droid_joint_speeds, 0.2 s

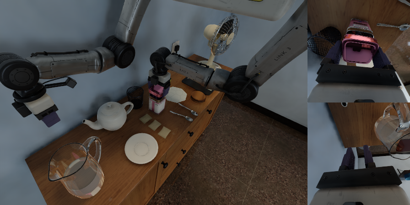R joints 21 9 -7 88 11 -107 2, 520 -255 1048, 0 0 -100, -7 100 0, 27. L joints -6 -9 -79 88 -7 -95 83, 70 -175 950, 0 0 -100, -7 100 0, 81. Torso joints 630. Base. Camera 522 175 1418, -55 -45 -70, -67 74 4

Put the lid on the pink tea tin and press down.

[0.00, 0.00, 0.00, 0.00, 0.00, 0.00, 0.00, 0.72, -0.01, 0.00, 0.02, -0.15, -0.01, 0.16, 0.02, 0.24, 0.000, 0.000, 0.000, 0.00]
